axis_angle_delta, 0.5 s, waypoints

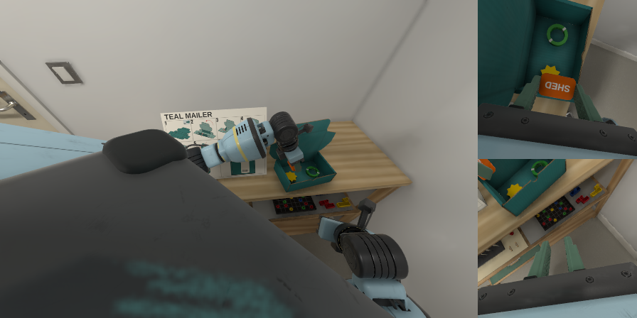R 429 -45 114, 56 23 -79, 38 -92 1, 24. L 560 146 127, 33 -26 -91, -59 -81 2, 55. Base. Head 40 49. Camera 111 51 610, 50 43 -75, 65 -76 0

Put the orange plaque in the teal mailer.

right position: 0.0 0.0 0.0; rotation: 0.74 0.10 0.67 0.1
left position: 6.6 -3.5 -4.6; rotation: 0.44 0.09 0.89 1.8; gripper: 5.1
base: 0.0 0.0 0.0
